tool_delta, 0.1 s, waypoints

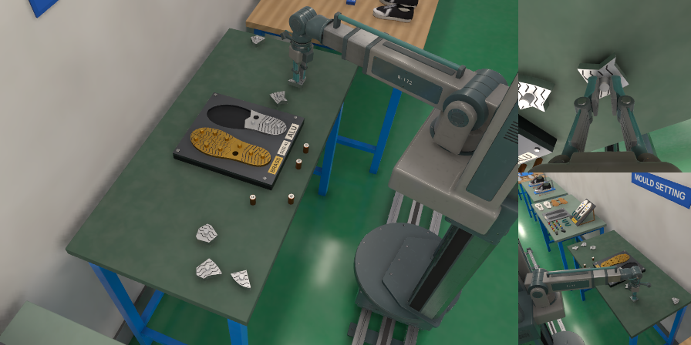R 136 1121 1307, 0 100 0, 79 0 61, 13. Base. Camera 2009, 0 79 61, 100 1 0

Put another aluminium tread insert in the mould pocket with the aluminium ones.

R495475449499500512487 B500500500
